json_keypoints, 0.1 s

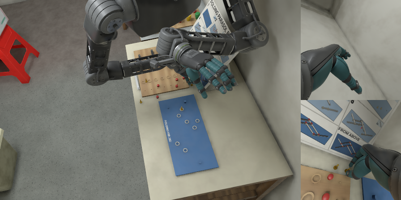R 105 82 26, 0 0 -100, 65 76 1, 6, tips 15 32 125, 15 62 125, 6 44 74, -10 40 66. L 446 -154 505, 84 0 -55, -55 0 -84, 96, tips 15 12 123, 21 -106 124, 4 -106 125, -13 -107 122. Base. Camera 702 -471 1048, -52 25 -82, 57 82 -11
{"right": {"points": [104.9, 81.9, 146.1, 96.9, 72.3, 26.0, 113.9, 92.2, 26.1], "thumb": [14.7, 31.9, 124.5], "index": [15.3, 62.2, 125.1], "middle": [6.5, 43.9, 74.1], "ring": [-10.2, 40.0, 66.0]}, "left": {"points": [345.8, -153.8, 570.8, 414.3, -154.1, 456.5, 477.9, -154.5, 553.4], "thumb": [15.0, 12.0, 123.1], "index": [21.1, -105.7, 124.2], "middle": [4.0, -106.2, 125.3], "ring": [-12.6, -106.9, 121.5]}, "base": [0.0, 0.0, 0.000]}

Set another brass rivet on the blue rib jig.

{"right": {"points": [104.9, 81.8, 146.1, 98.9, 74.5, 26.1, 111.9, 89.7, 26.2], "thumb": [14.7, 36.9, 124.5], "index": [15.3, 58.2, 125.1], "middle": [6.4, 43.8, 73.6], "ring": [-10.2, 40.1, 65.8]}, "base": [-0.2, 0.1, 0.000]}
